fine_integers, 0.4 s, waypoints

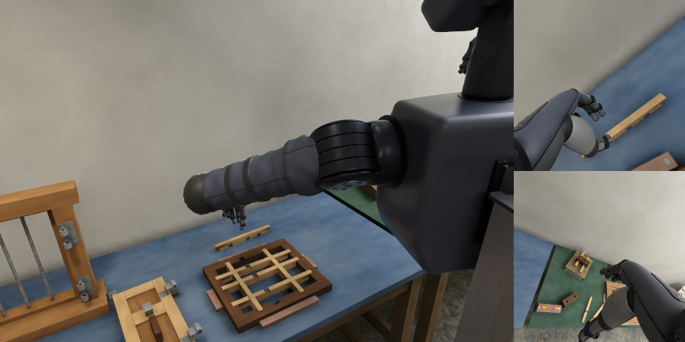R 461 -312 1485, 0 0 -100, 100 0 0, 96, tips 15 -12 123, 21 106 124, 4 106 125, -13 107 122, -28 104 102. L 605 384 970, 0 0 -100, -94 -33 0, 31, tips 15 -24 124, 24 -70 125, 6 -70 125, -9 -41 66, -21 -39 60. Base. Camera -445 432 1653, 90 -10 -41, -13 -99 -4
46069,-31154,148524,-22216,-22205,-1,9600,1493,-1206,12305,2111,10566,12424,395,10633,12532,-1254,10669,12162,-2814,10436,10223,60467,38351,97047,25632,-18141,45,3121,1496,-2366,12419,2388,-6999,12534,624,-6976,12531,-948,-4053,6602,-2122,-3863,5978,0,0,0

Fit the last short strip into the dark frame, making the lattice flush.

46041,-31138,148525,-22221,-22203,-8,9600,1492,-1200,12307,2112,10562,12425,393,10631,12533,-1256,10666,12164,-2815,10434,10224,60759,38294,91042,26326,-17084,63,3147,1507,-2384,12424,2391,-7048,12523,623,-7044,12530,-951,-4060,6608,-2104,-3857,5979,-3,0,-3
